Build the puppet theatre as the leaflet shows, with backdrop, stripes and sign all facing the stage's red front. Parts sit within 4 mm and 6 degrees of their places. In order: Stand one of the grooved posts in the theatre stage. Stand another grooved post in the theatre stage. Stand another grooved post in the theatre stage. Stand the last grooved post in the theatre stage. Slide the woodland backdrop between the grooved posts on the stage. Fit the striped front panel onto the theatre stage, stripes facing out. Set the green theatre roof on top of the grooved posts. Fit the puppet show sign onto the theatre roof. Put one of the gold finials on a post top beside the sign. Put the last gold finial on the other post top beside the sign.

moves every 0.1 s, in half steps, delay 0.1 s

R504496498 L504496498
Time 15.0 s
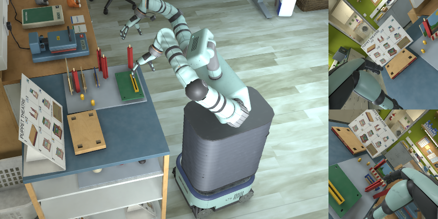C547 R462811677500600500408500461080t513490603i518589604m503590605e523812729 L481798589500600500592500539081t513510603i518411604m503410605e538772534

R506488500e514480501 L506488500e510486504
R508472502500500502500e540442504 L508472502500500502500e528456511
R510454502e556406502 L512452503e537434518
R512442501e554392498 L512444501500500502500e537430520
R506444498e542396492 L506446498e529438519
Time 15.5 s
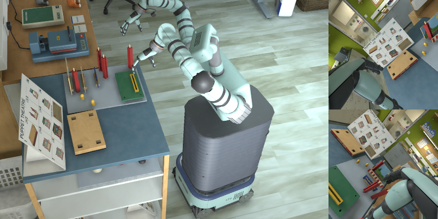C547 R464802677499600500408499461080t513490603i518589604m503590605e533795729 L483789589499600500592501539081t513510603i518411604m503410605e546759537

R496456496e530408491 L496456496e521446517
R492468496e526416491 L492468496e513452515
R494482498e526424491 L492484496500500498500e508460508
R498496498e518452491 L498496496e502480504
R502500498500500500500e506482492 L502500496e500498500
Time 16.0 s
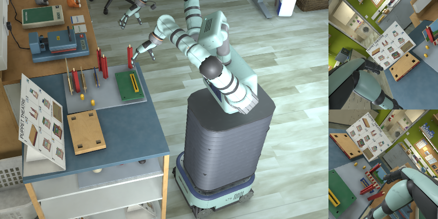C547 R462794677499600500408499461080t513490603i518589604m503590605e540776727 L481782589500600500592500539081t513510603i518411604m503410605e550748540

hold
hold
hold
R506496500 B502502498
B510508493
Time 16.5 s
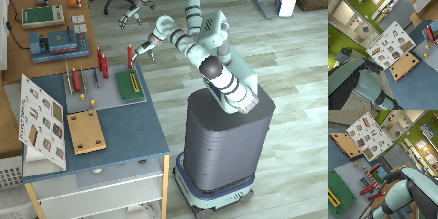C547 R462795677500600500408500461080t513490603i518589604m503590605e541774726 L481783589500600500592500539081t513510603i518411604m503410605e551748540

B522517484
B532526476
B539531471
B541532470
B537529473
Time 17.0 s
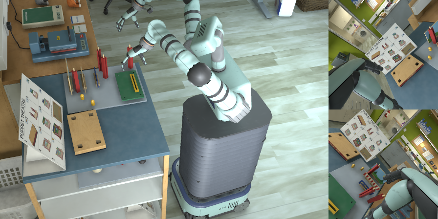C547 R456795668500600500405500469080t513490603i518589604m503590605e540774711 L467783578500600500595500531081t513510603i518411604m503410605e533748524

L507494512500500500500 B528523479
B516513488
hold
hold
hold
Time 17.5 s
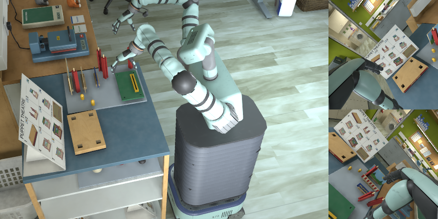C547 R454795665499600500404499473080t513490603i518589604m503590605e541774704 L461783576500600500596500527081t513510603i518411604m503410605e524748519

hold
hold
hold
hold
hold
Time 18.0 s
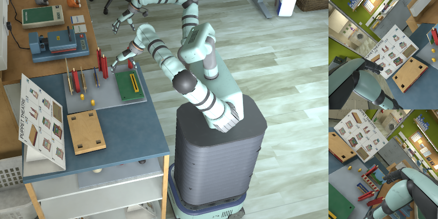C547 R454795665500600500404500473080t513490603i518589604m503590605e539774704 L461783575501600500596499527081t513510603i518411604m503410605e524748519

hold
hold
R490496498500494500500t500505501i500495501m500495500 L507508474500498500500
R478500501500486500500t500510501i500490501m500489500 L514518449500494500500
R462524502500476500500t500511501i500487501m500488500 L523530423500492500500
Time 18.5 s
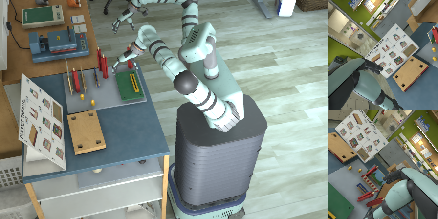C547 R452795666500600499405500468077t513494604i518584605m503585605e536775705 L463785571500600500596500529081t513510603i518411604m503410605e525748514

R448548506500468500500t500513500i500488500m500488500 L530538405500490500500
R438568509500464500500t500512500i500489500m500488500 L532542397500488500500
R433578511502462500500t500505500i500499500m500496500 L533544393500488498500
R434582509502460502500t500510500i500494500m500496500 L535544393500488498500
R438584509500462502500t500502500i500498500m500498500 L535544391498488500500
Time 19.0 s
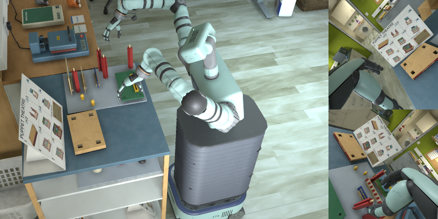C547 R434814669500600499422500438050t513509605i518571606m503572605e520784706 L470797544500600501592500538081t513510603i518411604m503410605e534753489

R444584510500466502500t500503500i500496500m500495500 L535542391498488500500
R450578508502470502500t500507499i500496499 L535544391500488498500
R468562505502480502500t501519496i500488498m500493498 L533544391500488498500
R486542501502490500500t500503500i500497500m500498500 L533544391498488500500
R498518500502496500500t500494501i500503501m500501501 L535544393498488500500
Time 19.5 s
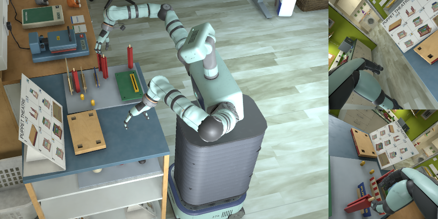C547 R423833671500600499438500422029t513522603i518561604m504565604e508791705 L477809517500600501588500547081t513510603i518411604m503410605e546761472

Ri500506501m500503501 L535544393500488500500
L535544393500488500500
L533544393498488498500
L533544393498488498500
L531544393498488500500
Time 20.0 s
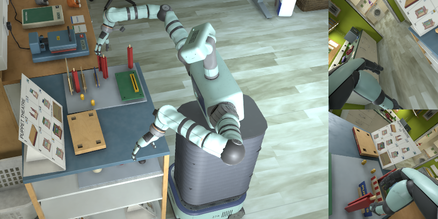C547 R422835671500600500439500421042t513512605i518567606m503567605e506792705 L486823485500600501582500557081t513510603i518411604m503410605e570779457

L532542397498488500500
L530538405500488500500
L523530427500490500500
L516520451498494500500
L509508476
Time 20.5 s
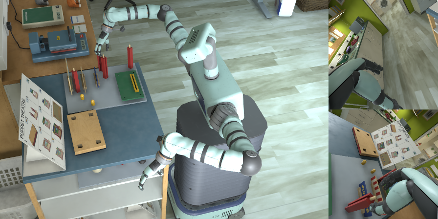C547 R423834671500600500439500421042t513512605i518567606m503567605e506792705 L493833462500600501576500565081t513510603i518411604m503410605e583788455

hold
L502496500
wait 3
L502496500
R504494500 L502494500
hold
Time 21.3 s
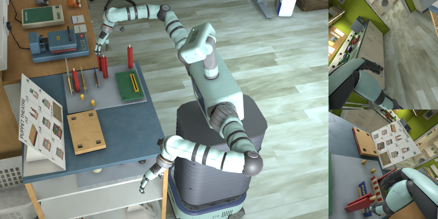C547 R423834671500600500439500421042t513512605i518567606m503567605e506792705 L493833461500600500576500565081t513510603i518411604m503410605e583789455

hold
hold
R500516500t500507500i500495500m500495500
R500538500500500502500
R502548500i500494500m500495500
R502550500t500505500i500494500m500495500
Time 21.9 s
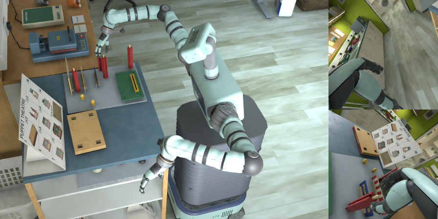C547 R422840671500600500438500421033t513517605i518563606m504563605e506793705 L493833461500600500576500565081t513510603i518411604m503410605e583789455

R502546500t500505500i500494500m500495500
R502538500t500505500i500494500m500495500
R504520500t500505500i500494500m500495500
Rt500505500i500494500m500495500
Rt500500499i500499500m500495500
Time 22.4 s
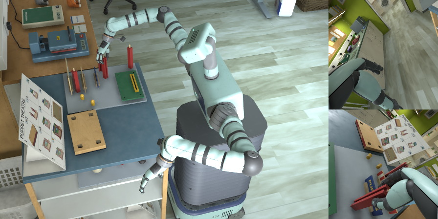C547 R422850671500600500439500421020t513523605i518555606m504556605e506795705 L493833461500600500576500565081t513510603i518411604m503410605e583789455

Rt500504499i500497499m500499500
Rt500509498i500495498m500499499
Rt501512497i500493498
Rm500498498
R502496500
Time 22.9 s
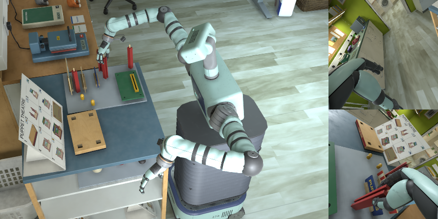C547 R422850671500600500439500421018t513524605i518554606m503555605e506795705 L493833461500600500576500565081t513510603i518411604m503410605e583789455

Rm500496499
Rt502509498i499495499
hold
Rt501509498m500497499
hold
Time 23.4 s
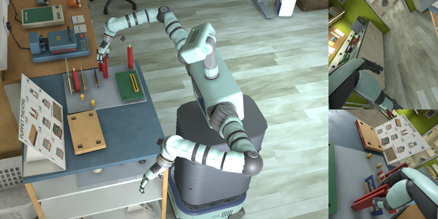C547 R422850671500600500438500421018t514524605i518555606m503555605e506795705 L493833461500600500576500565081t513510603i518411604m503410605e583789455

Rt499509498
hold
hold
hold
hold
